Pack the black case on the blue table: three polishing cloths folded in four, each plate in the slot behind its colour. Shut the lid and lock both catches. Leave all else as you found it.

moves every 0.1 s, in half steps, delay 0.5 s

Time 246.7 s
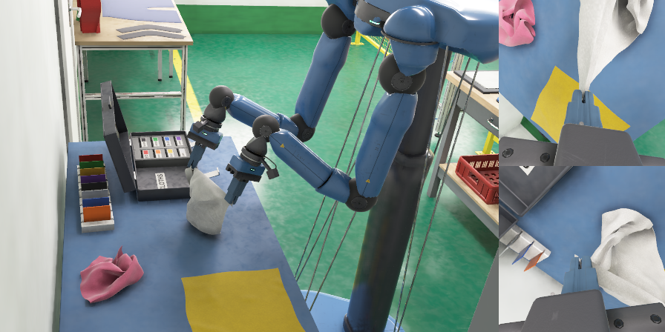C530 R474726644465591477591528470002e561708686 L504724596462590479576543549002e594710592

R475444502500516516500 L459450474493510513500
R477444503500516516500 L459448474493510513500
R477444503500518516500 L459448474493510513500
R476446505500518516500 L459450474493510513500
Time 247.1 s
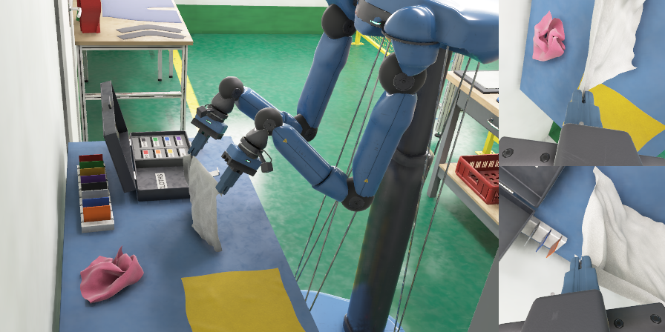C530 R473713643451584476582534453002e561708686 L495711590448583480576556533002e589709592

R480454506501514513500 L465458475493508511500
R484466507502510511500 L476468480494506509500
R490484510503508507500 L487482485
hold
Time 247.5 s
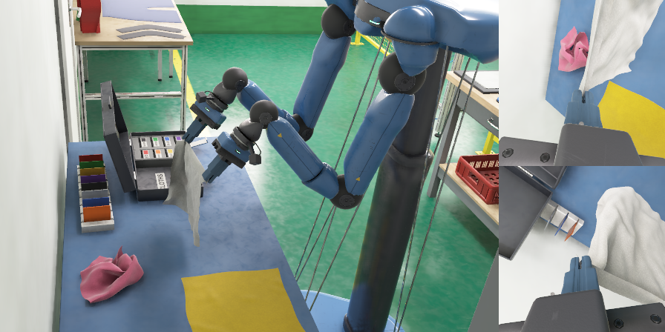C530 R469702642441578478573540445002e558707683 L486701587439577483573564524002e583708592

R497500514506504501500
hold
hold
hold
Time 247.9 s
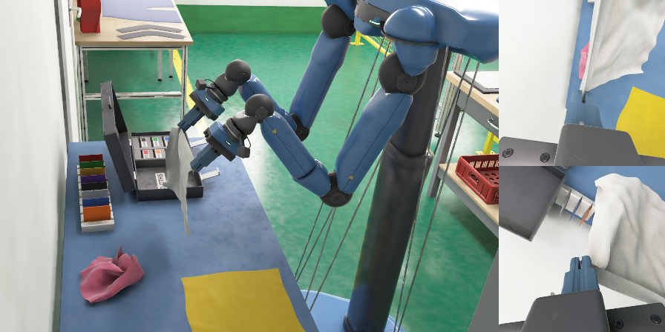C530 R465692640433571481565545438002e555706680 L478692584431571487569570516002e576706590

hold
hold
hold
hold
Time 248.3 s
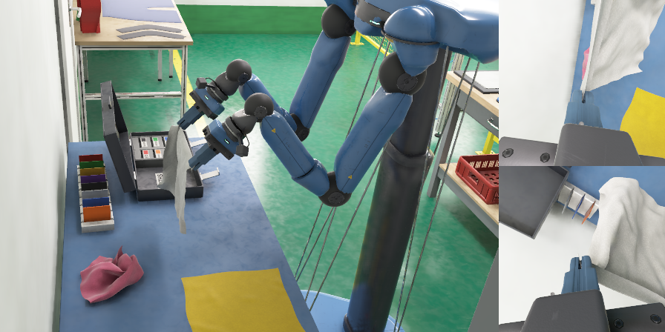C530 R465691641432571482563546438002e555705680 L478691584430571487569571515002e575706590

hold
hold
hold
hold
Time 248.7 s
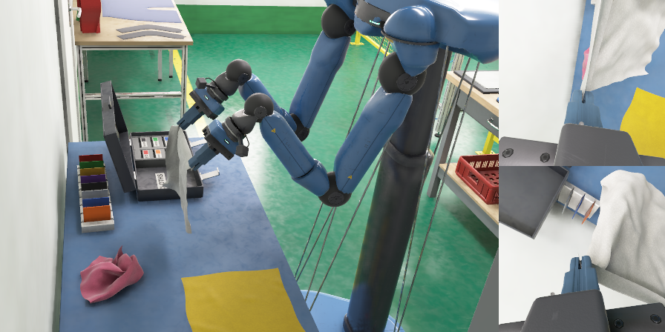C530 R465691641432571482563546438002e555705680 L478691584430571487569571515002e575706590

hold
hold
hold
hold
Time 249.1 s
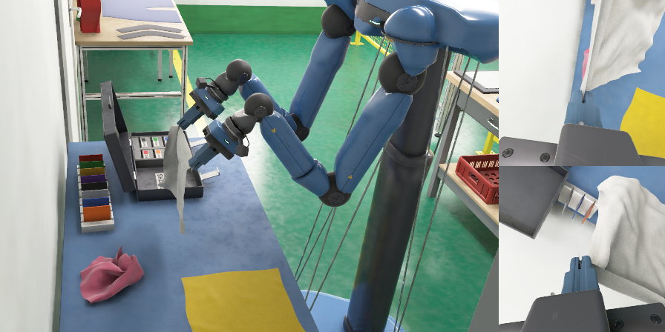C530 R465691641432571482563546438002e555705680 L478691584430571487569571515002e575706590

hold
hold
hold
hold
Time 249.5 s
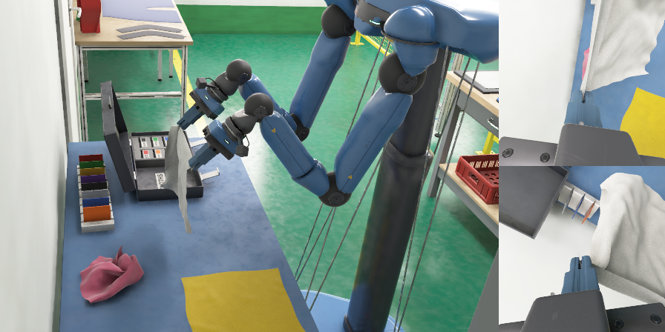C530 R465691641432571482563546438002e555705680 L478691584430571487569571515002e575706590

hold
hold
hold
hold
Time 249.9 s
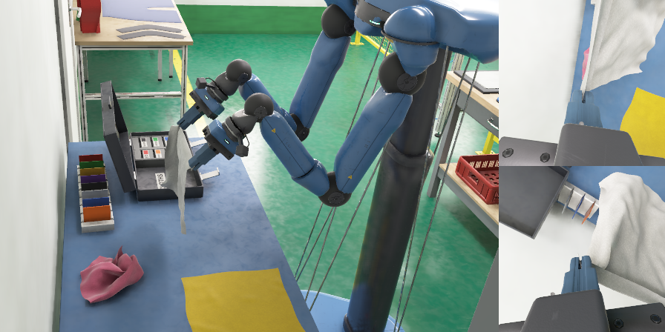C530 R465691641432571482563546438002e555705680 L478691584430571487569571515002e575706590

hold
hold
hold
hold
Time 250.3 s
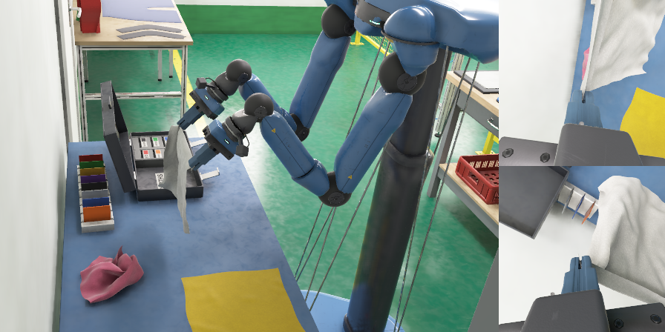C530 R465691641432571482563546438002e555705680 L478691584430571487569571515002e575706590

hold
hold
hold
hold
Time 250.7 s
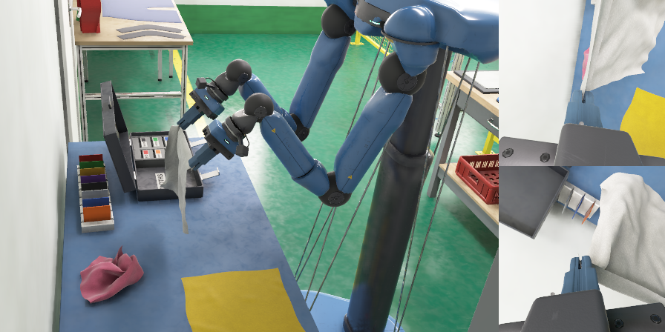C530 R465691641432571482563546438002e555705680 L478691584430571487569571515002e575706590

hold
hold
hold
hold
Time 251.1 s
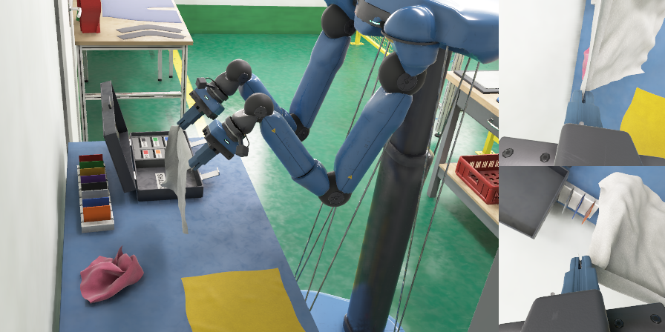C530 R465691641432571482563546438002e555705680 L478691584430571487569571515002e575706590

hold
hold
hold
hold
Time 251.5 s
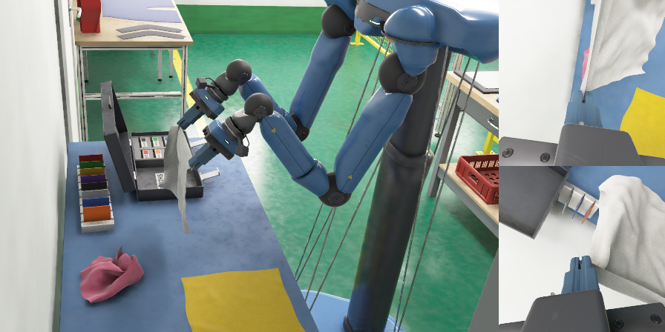C530 R465691641432571482563546438002e555705680 L478691584430571487569571515002e575706590

hold
hold
R484508509 L491508488
R470518503506504499500 L475518484
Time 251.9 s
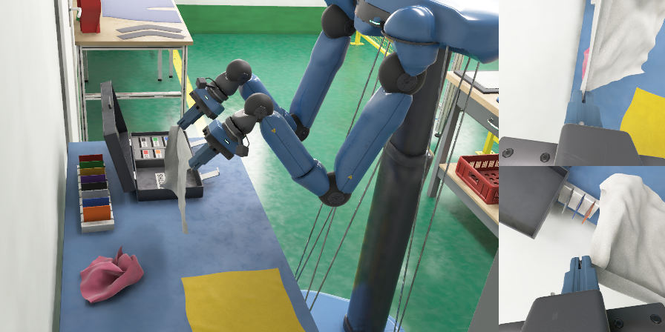C530 R465691641432571482563546438002e555705680 L478691584430571487569571515002e575706590

R457526498505504497500 L461526483499496496500
R446532496505502497500 L451530483
R442534495505502497500 L446532484499496496500
R444534493505502497500 L446534484499496496500
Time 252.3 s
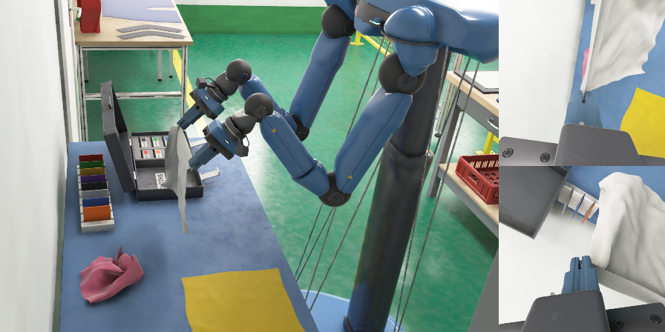C530 R465691641432571482563546438002e555705680 L478691584430571487569571515002e575706590

R448534494505502497500 L450532486499496496500
R458534494505502497500 L460532489499498496500
R493534503505502497500 L495536495499498496500
R530538513503502495500 L532538503501498496500
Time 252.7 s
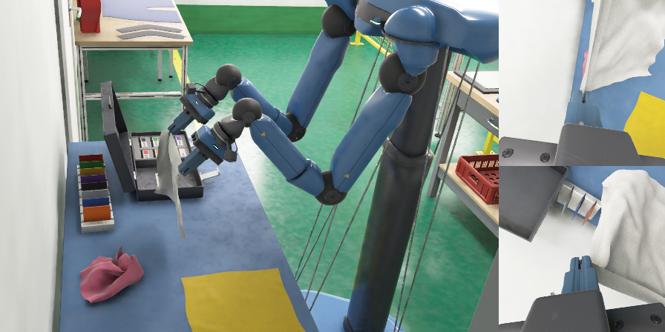C530 R457696638433572483564545438002e551704679 L469696582432572487570570516002e571704590

R551538518503500495500 L553536510501498496500
R557532519503500497500 L559532511501498494500
R555530519503502497500 L559530510
R554532516505502495500 L557530509499498496500
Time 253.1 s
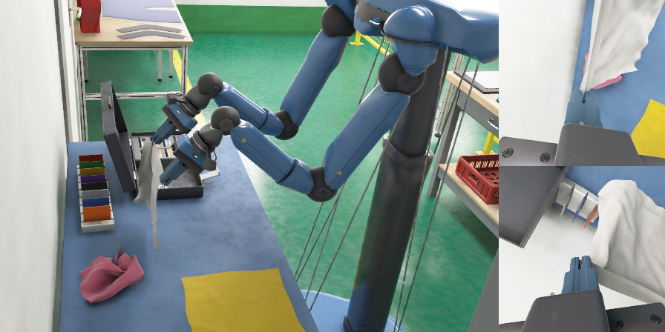C530 R446704635435574484565544438002e545701676 L458703580435574486573567516002e565702589

R556532517505500495500 L555532509499498494500
R555532519 L555532509
R551538518505498495500 L553536510501500496500
R548544515507496495500 L549544509501498494500
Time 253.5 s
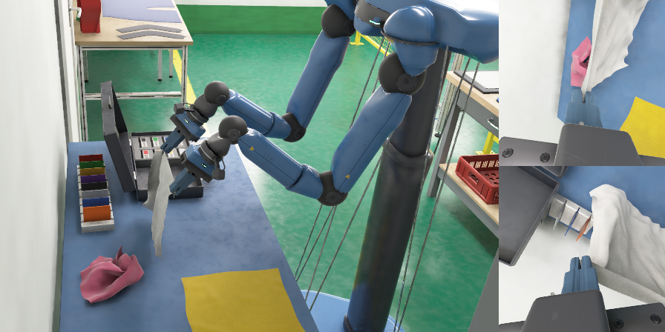C530 R455711638438577485567542438002e553705680 L467711582437577487575564517002e574705590

R544546514507496495500 L548548507501498494500
R544548514507496495500 L548548507499498494500
R544550514507496495500 L545548508499498494500
R543550516507496495500 L545548508
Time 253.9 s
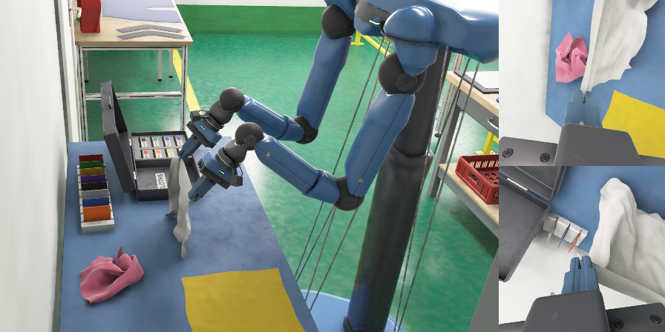C530 R468718640440578485568541439002e564708685 L480718585439578487576562517002e586709590

R545548517507494495500 L548548507501500496500
R546548515507494497500 L548548507501500494500
R546548515507496497500 L547548509501498494500
R545548517507496495500 L547548509499498494500
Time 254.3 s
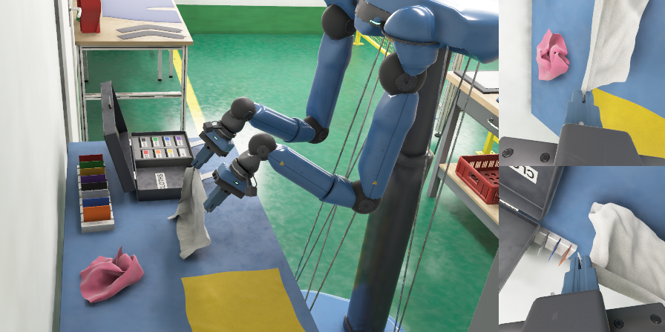C530 R478727642443581486571540442002e574710691 L490727587442581488579559518002e598710590

R546550515507494495500 L548548507499498494500
R544550514507494495500 L546548506501498494500
R544548514507496495500 L545548508501498494500
R546548515507496495500 L547548509499498494500
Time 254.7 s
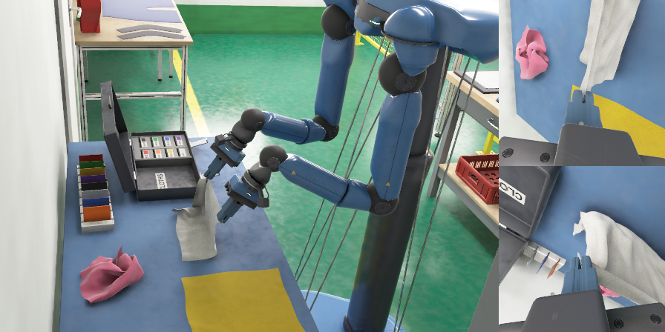C530 R488737645446583486575540447002e583710697 L500737589444582489581557518002e609710589

R545548517507494495500 L550550507499500494500
R545548517507494495500 L548548507501500494500
R546550515507494495500 L548548507501498494500
R544548514507494495500 L547548509499498494500
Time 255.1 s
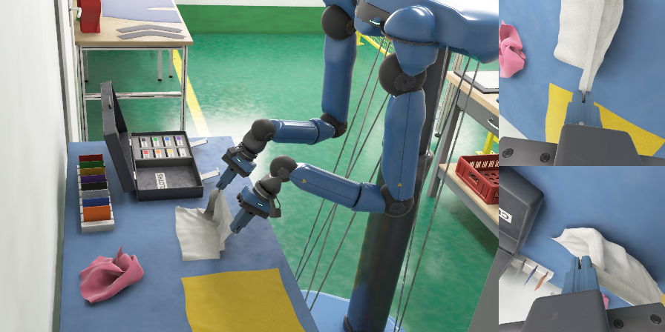C530 R498748647449585487578539451002e591710703 L510747592448585489582553518002e619709588

R538540515 L539540507
R528530511505498497500 L530530503501498496500
R517518508 L518518500
R505508507504498499500
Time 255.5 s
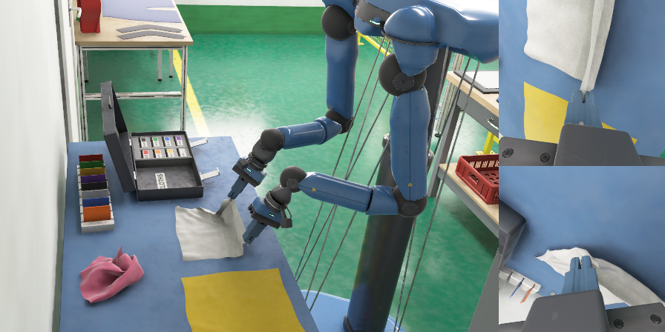C530 R508757649452587488581539455002e596708709 L520757594451586490584550519002e627707586

hold
hold
hold
hold
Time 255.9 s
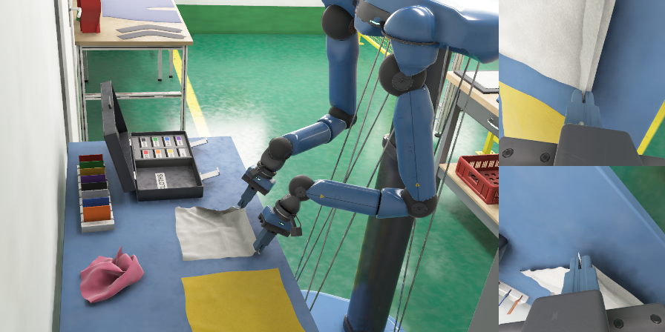C530 R516765651454588489583538458002e599706714 L528766596453588490586548519002e632706583

R501504504502500500532 L503502497498500500532
hold
hold
hold
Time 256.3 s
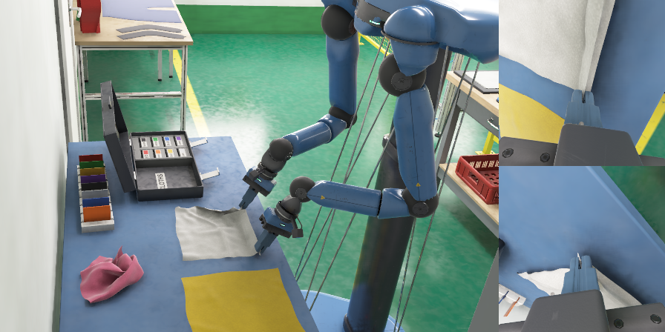C530 R516766651455588489583537459002e599706714 L528766596453588491586547520002e633705583

hold
hold
hold
hold
hold
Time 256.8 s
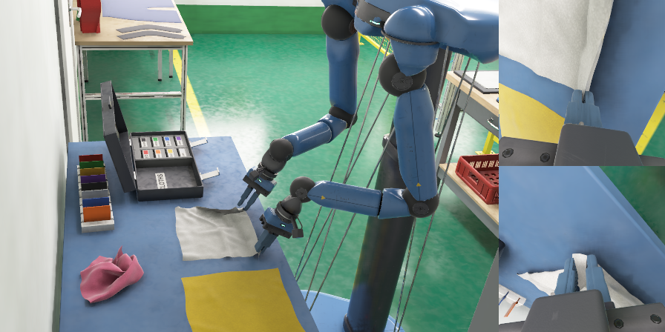C530 R517767652454588489583538459022e599706714 L528766595453588490586548519006e633705583

hold
R502498500 L502498500
R507488506 L508492500
R513478513 L515482499
R516470518502496498500 L521470499
R514462522505492497500 L523464497501500496500
R499462520510486492500 L511464488502500490500
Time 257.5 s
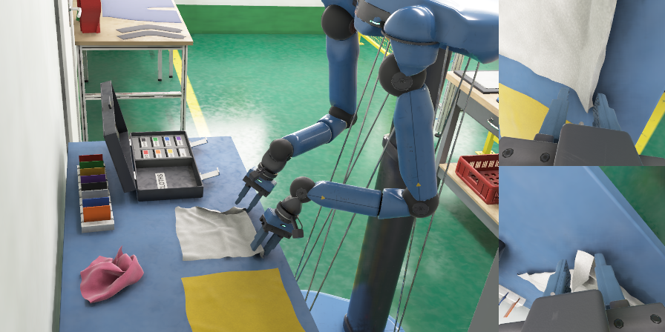C530 R517767652454588489583538459034e599706714 L528767595454588490586547519034e633705583

R483466519513478489500 L492464480503500486500
R474466517513474489500 L483464476504500484500
R472470516515474487500 L479466477504500484500
R467480509513476487500 L471478481504500482500
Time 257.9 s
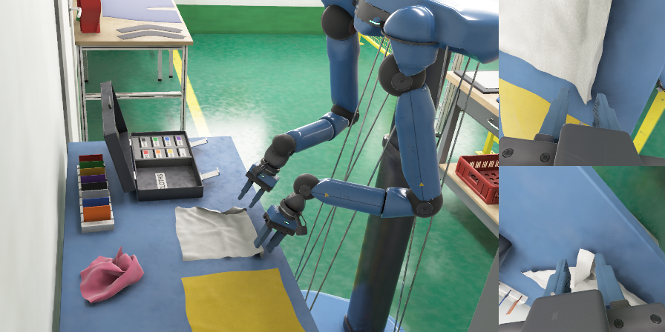C530 R519762654455589489584538461034e602705717 L531763595454588490586547519034e636704582

R461492501511476486500 L465492484502500482500
R455498498512474484500 L458498486502500482500
R453500497510474482500 L456500486504498482500
R454500496510476484500 L456500486504498482500
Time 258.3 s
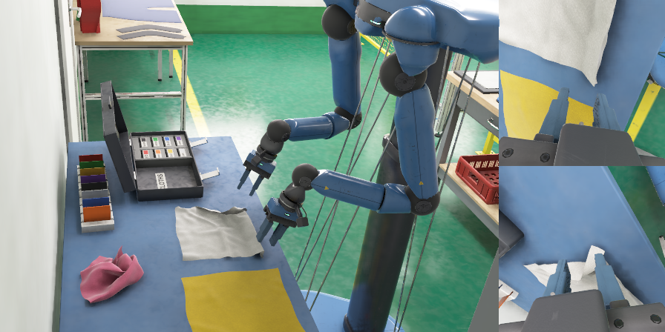C530 R517754659463592491591534477034e602706711 L531754592462592492590539520034e633706586

R456500496509476486500 L458500486504500482500
R464498498507480487500 L465498490504500484500
R473498500507486489500 L475498494502500490500
R488498499503492495500 L488498497501500496500
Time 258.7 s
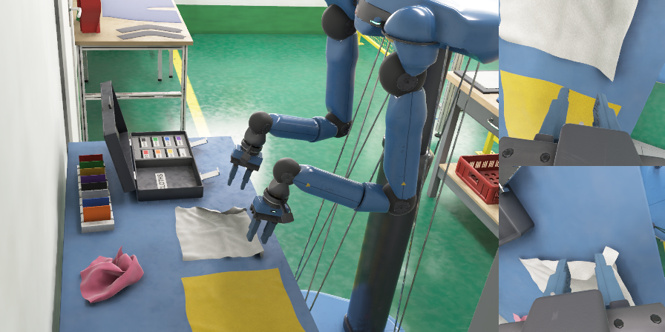C530 R508752660475597494597525499034e592710701 L524751588474597494594526521034e617709590

hold
R502498500
hold
hold
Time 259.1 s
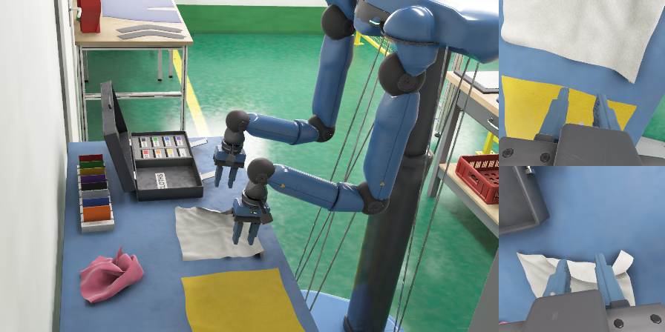C530 R499752659488599497598513518034e577710694 L515752585487599498597513522034e600710590

L498500500
hold
L498498500
hold
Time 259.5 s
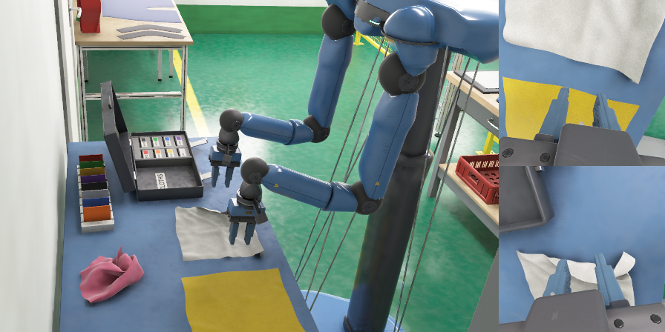C530 R497751659490599498597510521034e574710692 L513751584489599498597511522034e597710590

hold
hold
R500500498502490500540 L500500502500500498494
R500500498502480500540 L498502502
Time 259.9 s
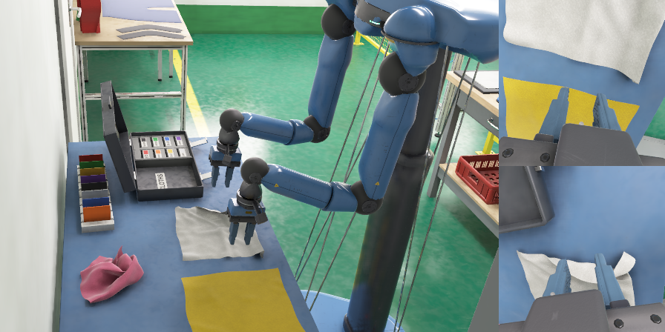C530 R497751659490599498597510521034e574710692 L513751584489599498597511522034e597710590

R501500496502472500540 L497502503
R501500494502466498540 L497502503
R502498492502464498540 L497504503500500500494
R501498494502464500540 L495504505
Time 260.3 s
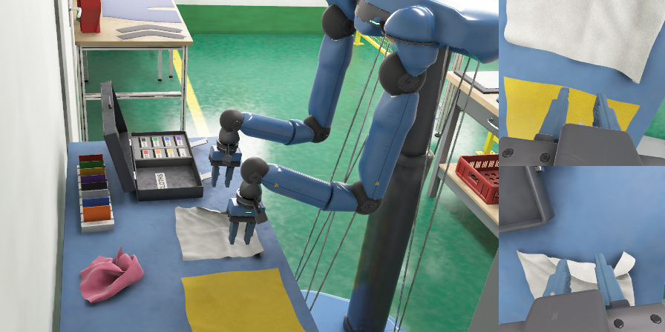C530 R497751659490599498597510521034e574710692 L513751584489599498597511522034e597710590

R501500494502464500527 L495504505502500498494
R501500494504464499500 L497502505
R502498492504462499500 L497502503500500498494
R502498492502462500500 L495504503
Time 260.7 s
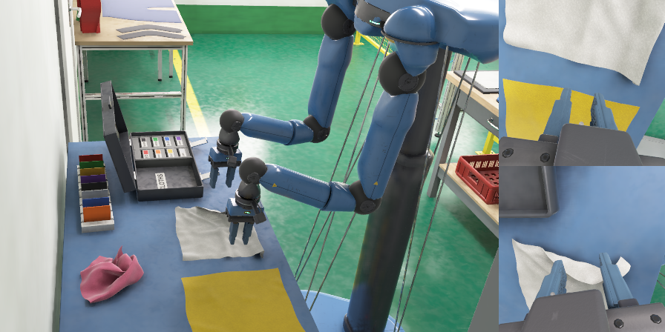C530 R497752658491600497591509541053e574710692 L512752585490599498597510522028e596710590

R501500494502464500500 L495504505
R501500496502464498500 L497504505502500500500
R501500494502464498500 L497502503
R501500494504464501500 L497502503500500498500
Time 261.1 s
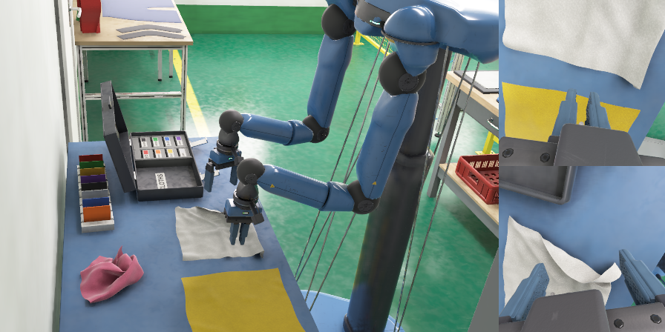C530 R497752657492600497576508565094e573710692 L511753586491600499597509522016e595710590

R501500494504464501500 L497504505500500498503
R501500494502464498500 L497504505
R503500495502464498500 L495502503
R503498495502462500500 L495502503502500498500
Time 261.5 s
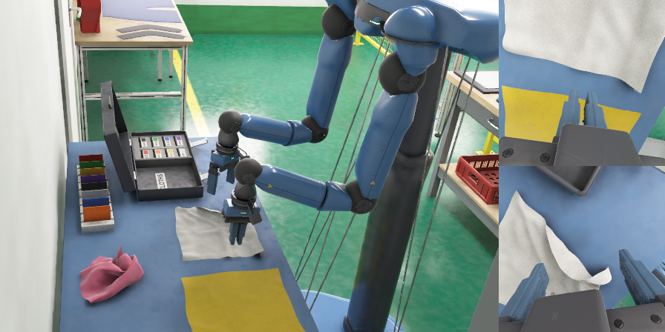C530 R498751655493600497554506584094e572710691 L510754587491600500597508522010e594710590

R501498494502462500500 L497504505502500498496
R501500494504464501500 L497504505
R501500494504464499500 L497504503
R501500494502464498500 L497502503500500498500
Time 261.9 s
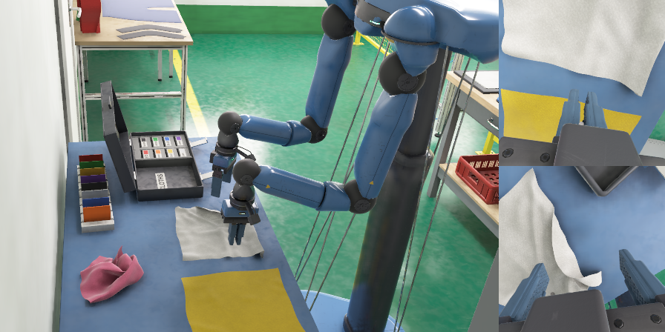C530 R498752654494600498528504596094e571710690 L510755588492600500597508522011e593710590

R500500492502464500500 L497502505
R500500490502464500500 L497504505
R503500488500464500500 L497504503
R503502488500462500500 L497502503502500498500
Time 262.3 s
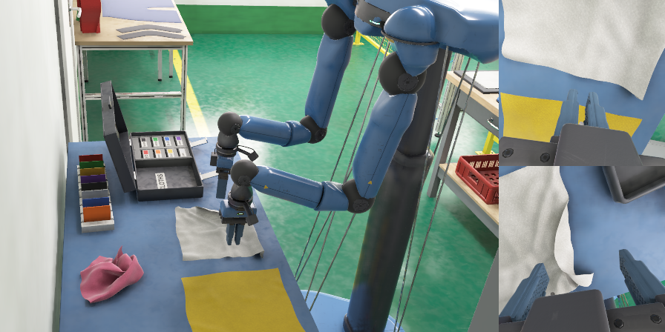C530 R498752652494600498499502600094e571710690 L509755589493600501597507522013e592710590

R501502488500462500500 L495502505
R499502487500464500500 L495504505
R501502488500464500500 L497504505
R501500488498464500500 L497504503500502498500
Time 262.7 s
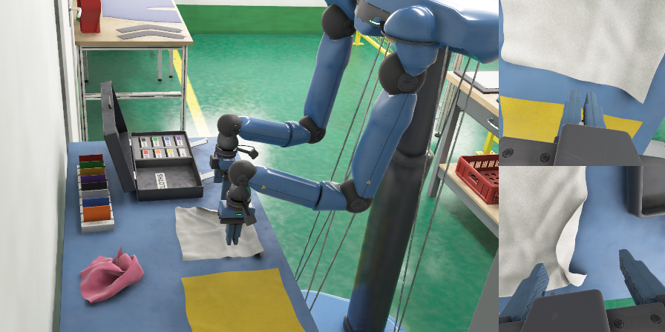C530 R498752651495600499471500596094e570710689 L508756590494600501597506522008e591709590

R501500486498464500500 L497502503
R501502488500464500500 L497502503
R501502488500462500500 L495504503
R501502488500462500500 L495504505502500498500
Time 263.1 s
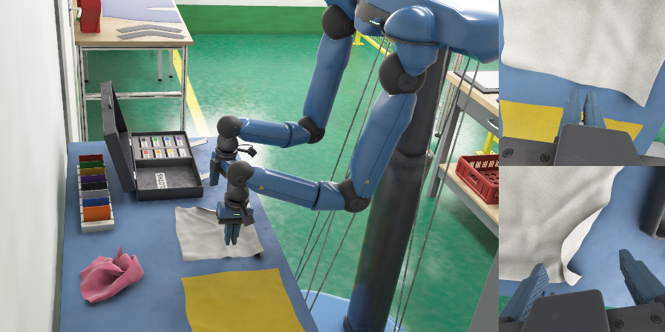C530 R499752648496600497444500583094e569709688 L507757591495600502597505522008e589709590

R501502488500464500500 L497502505
R501502488500464500500 L497502503
R501500488500464500500 L495504505
R501500488500464500500 L495504505
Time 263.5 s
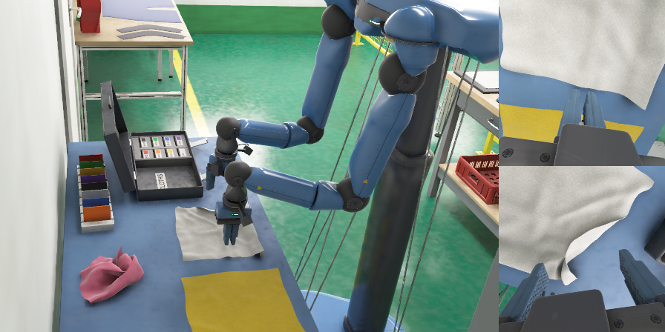C530 R499753645497600496423500564094e568709688 L506758592496600502598504522008e588709590

R501502486500464500500 L497502503500500498500
R503502486500464500500 L497502503
R503502488500462500500 L497504505502500498500
R500500490500462500500 L497504505
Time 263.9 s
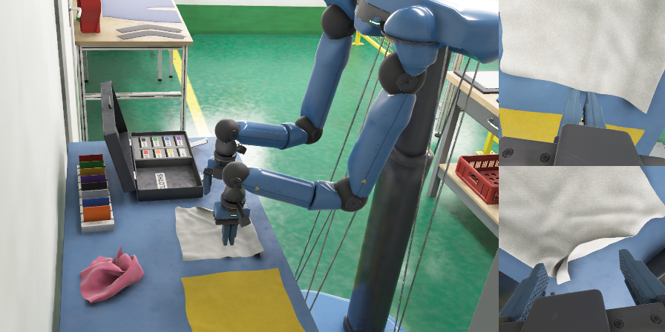C530 R499753642499600495408501539094e567709686 L505759593496600503598503522008e587709590

R501500488498464500500 L497502503
R502504484498466500500 L497502503
R506518466500478502500 L495504505
R512532449500490502500 L495504505500500498500
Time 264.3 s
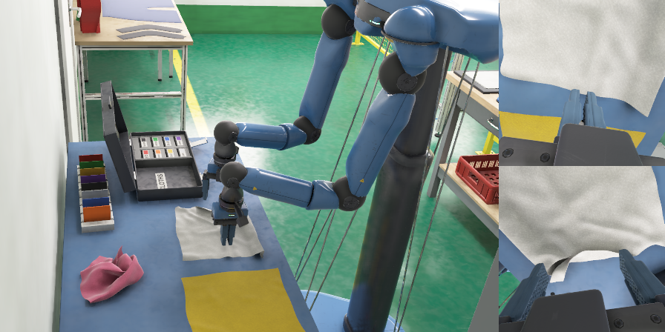C530 R499754639500600495401501512094e565709685 L504760594497600504598502522008e585709590

R514534450500496500500
R509528459 L500504502
R505532477 L500520502
R502540492 L500536500
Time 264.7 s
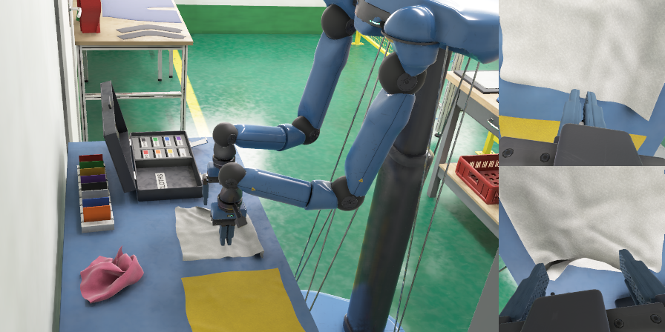C530 R499754636502600495401501483094e564708684 L503760595498600505598501522008e585708590

R500536500 L500536500
R500528502 L502528500
R500518502 L500522500
R500510502 L500518500
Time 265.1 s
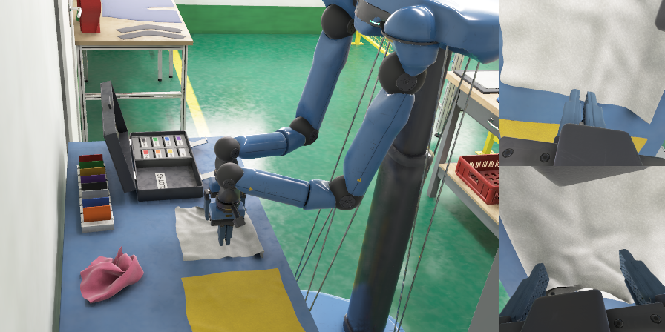C530 R502761626502600495402500478094e562707680 L503761595498600505598500522008e583708590

R498504510
R497500522 L502502500
R494500534
R491500541
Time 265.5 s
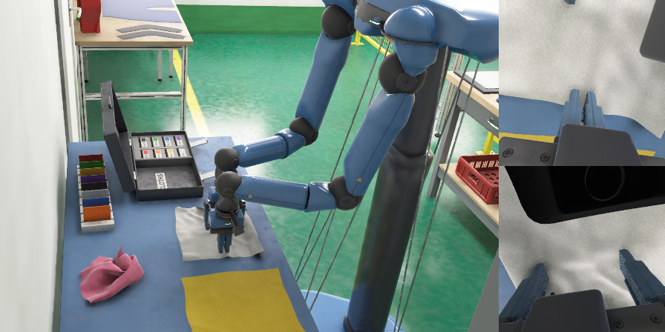C530 R502769625502600495402500478094e562707680 L503769595499600505598500522008e583708590

R490500545
R489500547
R489500549
R489498549
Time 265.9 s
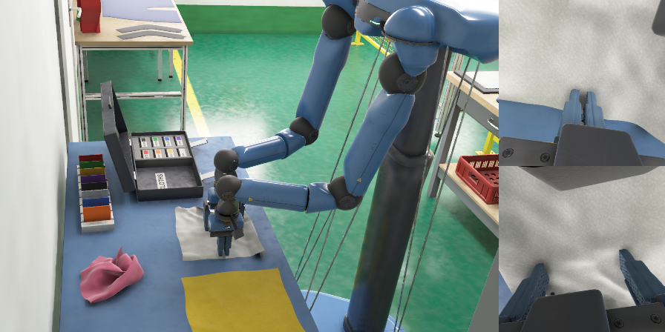C530 R501770627501600495402500478094e563708681 L502771595498600505598501522008e583708590

R491500549
R489500549
R489500549
R489500547
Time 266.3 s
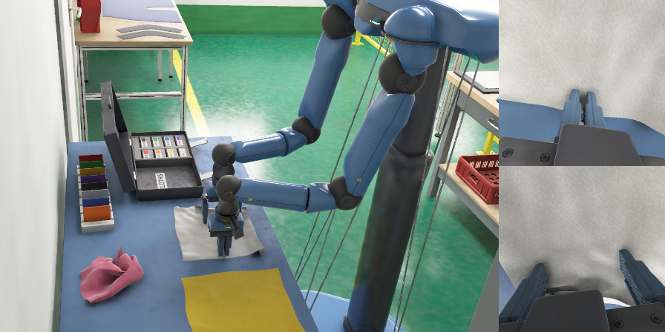C530 R499771637501600494402500478094e565709685 L503771595498600505598501522008e583708590

R491500537
R494496525
R496480516
R497464512
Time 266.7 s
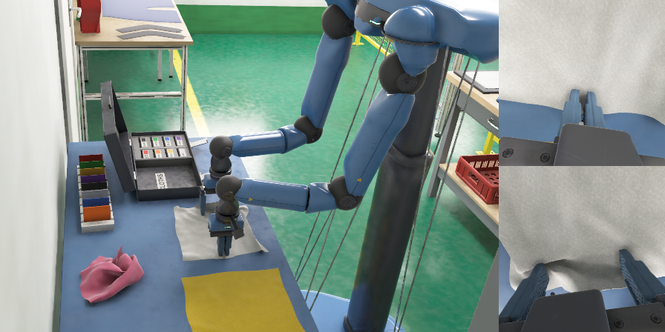C530 R497770648501600494402500478094e567709688 L503771595498600505598501522008e583708590

R499474506
R500492502
hold
L500502500
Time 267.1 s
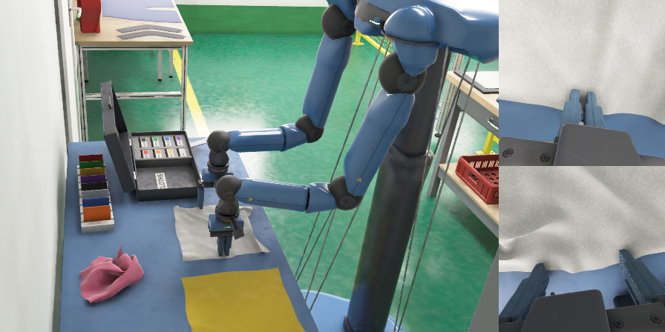C530 R495770657501600494402500478094e568709690 L503771595498600505598501522008e583708590

R500500498500500500494 L500500500502500500526
R498498498502500500500 L500496500
R497498495504500501500 L500490500
R495496493506502501500 L500482500498500500500
R496496491508502502494 L502478498
